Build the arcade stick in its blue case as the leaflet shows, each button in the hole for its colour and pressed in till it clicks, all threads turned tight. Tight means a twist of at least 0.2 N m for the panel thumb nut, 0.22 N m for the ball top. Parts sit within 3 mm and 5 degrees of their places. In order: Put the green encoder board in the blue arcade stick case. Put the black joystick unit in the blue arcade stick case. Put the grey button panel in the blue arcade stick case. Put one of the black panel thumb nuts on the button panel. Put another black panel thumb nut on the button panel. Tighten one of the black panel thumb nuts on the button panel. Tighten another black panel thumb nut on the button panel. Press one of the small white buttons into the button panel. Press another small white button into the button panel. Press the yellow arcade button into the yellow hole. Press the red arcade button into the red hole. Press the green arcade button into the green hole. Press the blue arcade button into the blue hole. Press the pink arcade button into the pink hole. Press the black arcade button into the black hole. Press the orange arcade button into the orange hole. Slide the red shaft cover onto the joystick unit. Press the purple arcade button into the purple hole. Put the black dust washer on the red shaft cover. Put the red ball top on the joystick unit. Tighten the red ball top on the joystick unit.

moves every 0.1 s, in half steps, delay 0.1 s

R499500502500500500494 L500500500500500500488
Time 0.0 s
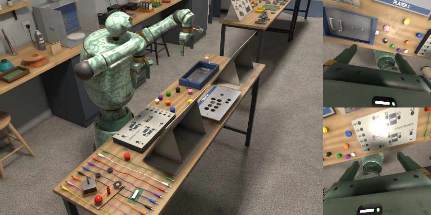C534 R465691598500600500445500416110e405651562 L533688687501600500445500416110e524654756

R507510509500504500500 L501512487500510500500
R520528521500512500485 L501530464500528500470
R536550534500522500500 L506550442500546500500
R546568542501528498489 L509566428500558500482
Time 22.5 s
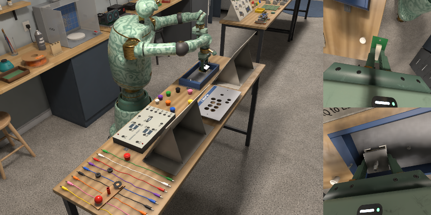C534 R568747742500600500447500415056e524682686 L565722798499600500414499551013e531689857

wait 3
R497510503
R497508501
R497506501
R498504499
hold
hold
R497504501
R499504502
R500506500
R499506497
R496504499
hold
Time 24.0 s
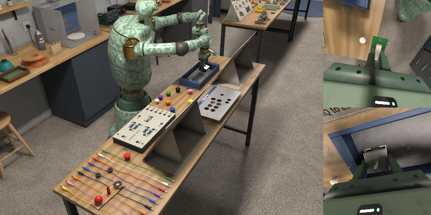C534 R568747742500600500448500415056e524682686 L565722798499600500414499551013e531689858

hold
R496506500
R495506502
R497504503
R499504504
R499506504
R499504504
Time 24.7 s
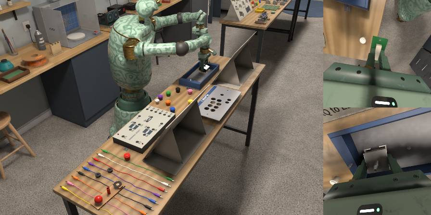C534 R568747742500600500448500415056e524682686 L565722798499600500414499551013e531689857

R501504503
hold
R502506501
R503504499
hold
R503506497
R501506496
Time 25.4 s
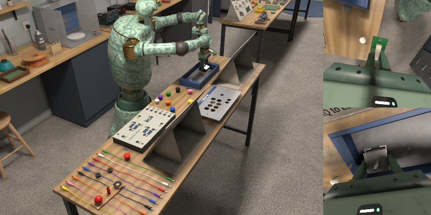C534 R568747742500600500448500415056e524682686 L565722798499600500414499551013e531689858

R497504497
hold
R495504496
R493506497
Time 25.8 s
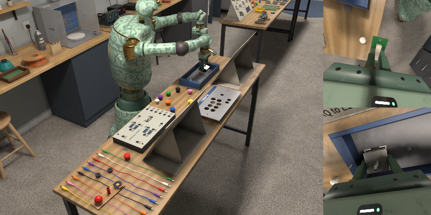C534 R568747741500600499448500415056e524682686 L565722798499600500414499551013e531689858

R492506499
R491506501
R489504500
R488504504
R488506502
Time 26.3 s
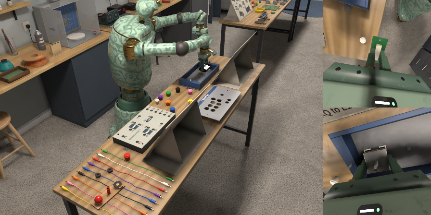C534 R568746742501600500448500415056e524682685 L565722798499600500414499551013e531689857

R492506503
R495506502
R497506503
R499504504
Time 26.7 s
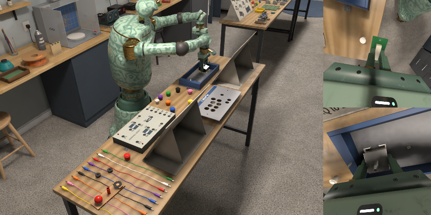C534 R567746742500600500448500415056e524681686 L565722798499600500414499551013e531689857

R500504504
R502504505
R505506504
R507504503
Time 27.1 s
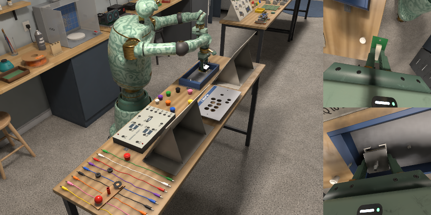C534 R567746742499600500447499415056e524682687 L565722797499600500414499552013e531689857

R509504504501500498500
R509504504
hold
R506504500
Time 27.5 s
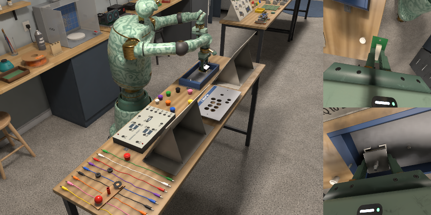C534 R568746742498600499447499415056e524682687 L565722797500600500414500552013e531689857

R503504499
R499504497
R499504502
R501504503
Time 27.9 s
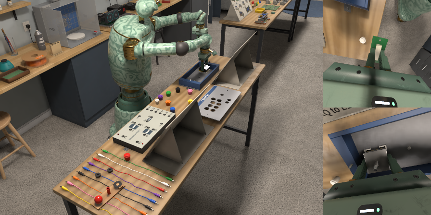C534 R568747742500600500447500415056e524682686 L565722798499600500414499551013e531689858

hold
R499504502
R498506499
hold
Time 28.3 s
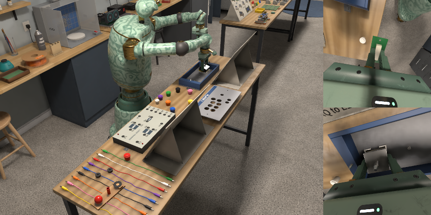C534 R568747742500600500447500415056e524682686 L565722798499600500414499551013e531689858

R498504499
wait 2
R498506499502502501500
hold
R499504497
R500504496
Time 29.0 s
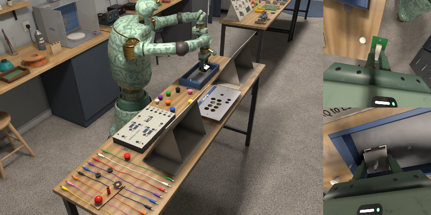C534 R568747742500600500447500415056e524682686 L565722798499600500414499551013e531689858

R498506495
R498506495
R499506493
R497504492
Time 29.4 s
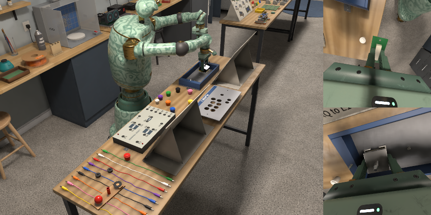C534 R568746741500600500447500415056e524682685 L565722798499600500414499551013e531689858

R495506491
R496506490
R494506489
R495506491
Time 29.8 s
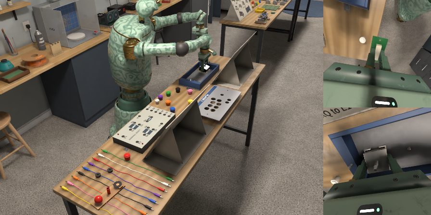C534 R568746741501600501447501415056e524682684 L565722798499600500414499551013e531689858

R497506497498502499500
R499506497501500498500
R500504500
R502502501501498498500
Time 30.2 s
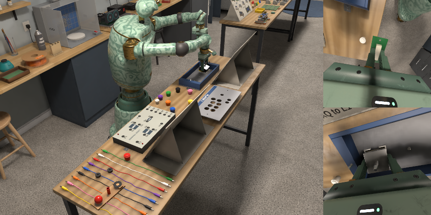C534 R568746741502600502447502415056e524682684 L565722798499600500414499551013e531689857

R501500503
hold
hold
R496502505
R492504510
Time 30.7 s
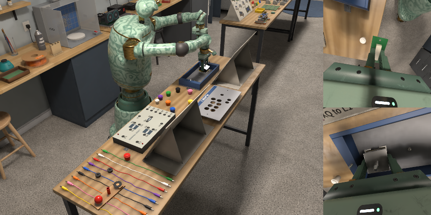C534 R568746741502600501448503415056e524682684 L565722797499600500414499552013e531689857

R489504511
R494504510
R498506510503500499500
R498504510
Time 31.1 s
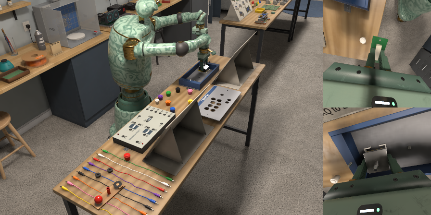C534 R567746742502600501448502415056e524681685 L565722797499600500414499551013e531689857

R499504513
R501504513
R503504510503500499500
R503504503500500500500
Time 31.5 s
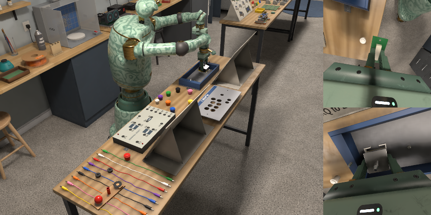C534 R567746742502600500447501415056e524681686 L565722797499600500414499552013e531689857

R502502501498500499500
R501502498498500499500
R499498497
R498496495499498497500
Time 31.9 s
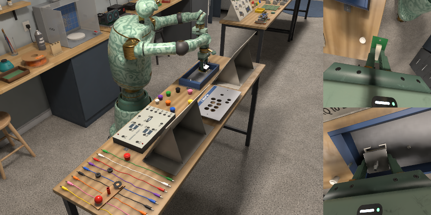C534 R567746742501600498447499415056e524681687 L565722798499600500414499551013e531689858

hold
R497500497
R497504497
R497506497499502502500
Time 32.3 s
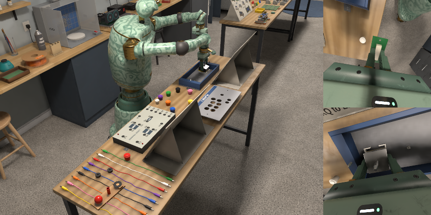C534 R567746742502600498448500415056e524681686 L565722798499600500414499551013e531689858

R499506497
hold
R498506495498502499500
R496506490
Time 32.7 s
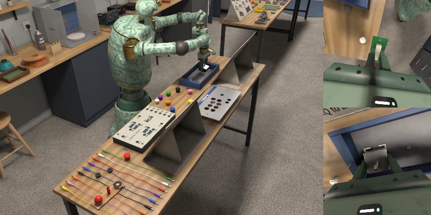C534 R567746742501600499447500415056e524681686 L565722798499600500414499551013e531689857

hold
R495506491
R494504493
R495502496
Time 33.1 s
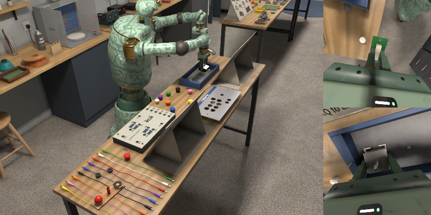C534 R567746742502600499447500415056e524681685 L565722798499600500414499551013e531689858

R498498499497500501500
R500498500497498501500
R502500501
R502502501
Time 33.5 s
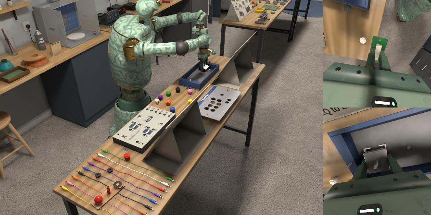C534 R567746742501600498448499415056e524681686 L565722798499600500414499552013e531689857

R499504502500498500500
R498506499
R498508499
R498508499498500499500
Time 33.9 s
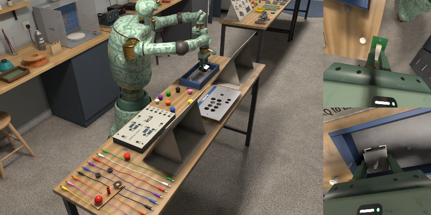C534 R568746742502600499448500414056e524681686 L565722798499600500414499552013e531689857

R497506501498502499500
R497506501498504499500
R498506499
R500504500
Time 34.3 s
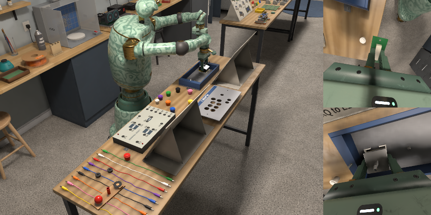C534 R568746742502600498447499415056e524681686 L565722798499600500414499551013e531689857

hold
R500504500500498500500
hold
R498504499
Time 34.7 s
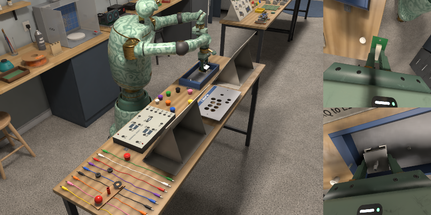C534 R568746742501600499447500415056e524681686 L565722798499600500414499551013e531689858

R498504499498500499500
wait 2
R499506502
hold
R500504504
R502504505
R504506506
R506504507
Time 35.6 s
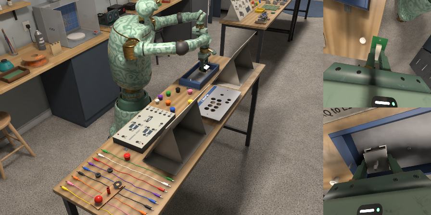C534 R568746742501600498447499415056e524681687 L565722797499600500414499552013e531689857

R507504509
hold
R504500506
R501498503501498496500
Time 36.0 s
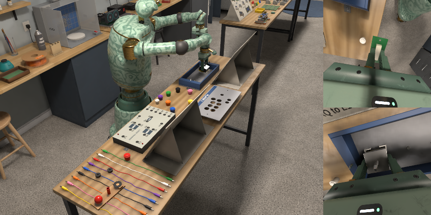C534 R568746742500600497447497415056e524681688 L565722797500600500414499552013e531689857

R500498500
R497500497
R497500497
R497502497500502500500
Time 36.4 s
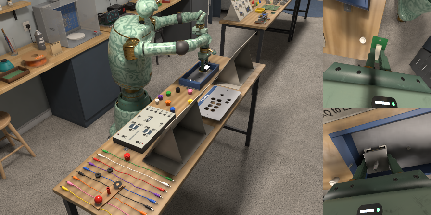C534 R568746742501600498448499415056e524681687 L565722798499600500414499551013e531689858

hold
R496504499500502500500
R499504497
R501506498
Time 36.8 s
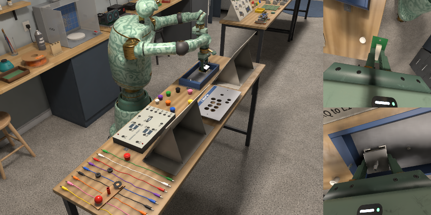C534 R568746741502600499447500415056e524681686 L565722798499600500414499551013e531689858

hold
R499506497498500499500
R499504497498498499500
hold
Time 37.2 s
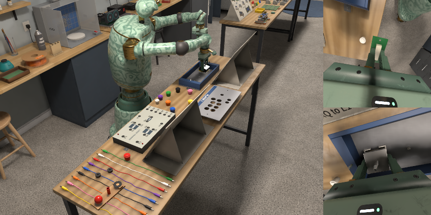C534 R568747741501600499447499415056e524681686 L565722798499600500414499551013e531689857

R500504500
hold
hold
R498506499498502499500
hold
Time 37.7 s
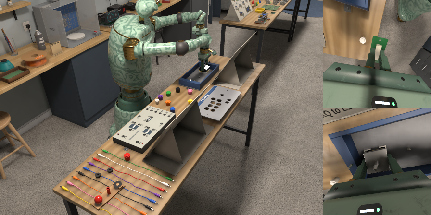C534 R568747741501600499448500415056e524681686 L565722798499600500414499551013e531689857

R501504498
R503504499
hold
R503504497
hold
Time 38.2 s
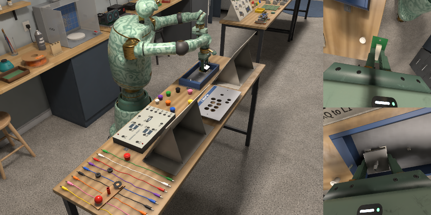C534 R568747741502600498447499415056e524681686 L565722798499600500414499551013e531689857

R501504496
R500504494
hold
R499504493
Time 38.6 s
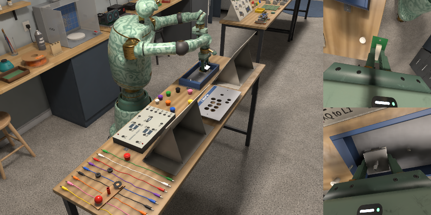C534 R569747741502600498447500415056e524681686 L565722798499600500414499551013e531689858

R499504491
hold
R498506488
hold
R496506488
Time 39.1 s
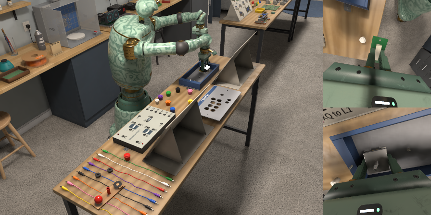C534 R569747741502600499447500415056e524681686 L565722798499600500414499551013e531689858

hold
hold
R500496494499500502500
R501494492
